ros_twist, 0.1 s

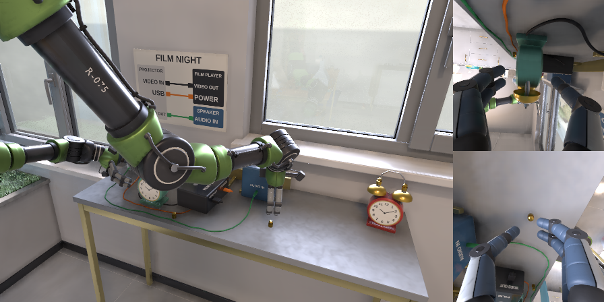R 649 -361 71, 0 0 -100, -88 -48 0, 28, tips 0 -23 146, 12 22 147, -12 22 147. L 526 110 87, 17 -89 -42, 98 18 0, 75, tips 0 47 146, 12 -46 147, -12 -46 147. Base. Camera -94 -657 578, 78 49 -38, 54 -84 2

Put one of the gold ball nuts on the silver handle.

right_twist: {linear: {x: 0.000, y: 0.000, z: 0.000}, angular: {x: 0.00, y: 0.00, z: 0.00}}
right_gripper: {position: 0.027}
right_thumb: {thumb_x: 0.000, thumb_y: 0.000, thumb_z: 0.000}
right_index: {index_x: 0.000, index_y: 0.000, index_z: 0.000}
right_middle: {middle_x: 0.000, middle_y: 0.000, middle_z: 0.000}
left_twist: {linear: {x: 0.023, y: -0.088, z: -0.038}, angular: {x: 0.00, y: 0.00, z: 0.00}}
left_gripper: {position: 0.071}
left_thumb: {thumb_x: 0.000, thumb_y: -0.026, thumb_z: 0.000}
left_index: {index_x: 0.000, index_y: 0.028, index_z: 0.000}
left_middle: {middle_x: 0.000, middle_y: 0.028, middle_z: 0.000}
cmd_vel: {linear: {x: 0.000, y: 0.000}, angular: {z: 0.00}}
